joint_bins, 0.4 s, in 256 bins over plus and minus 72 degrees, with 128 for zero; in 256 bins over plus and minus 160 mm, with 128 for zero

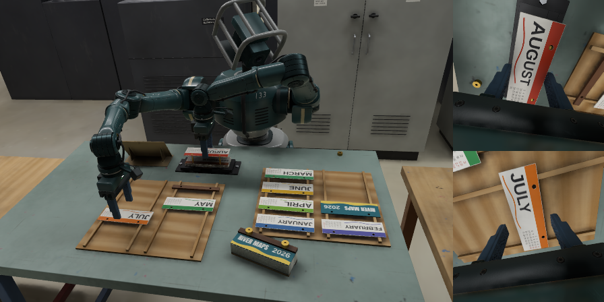R joints 110 31 -113 53 -69 91 -72, 603 -295 54, 1 0 -100, 100 0 1, 70. L joints 130 -5 -102 97 -51 73 2, 297 -111 73, 0 -1 -100, 100 1 0, 55. Torso joints 248. Base. Camera 1318 209 696, -84 -21 -51, -20 98 -7

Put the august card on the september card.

128 128 128 128 128 128 128 163 127 127 127 129 127 126 129 114 128 128 128 128
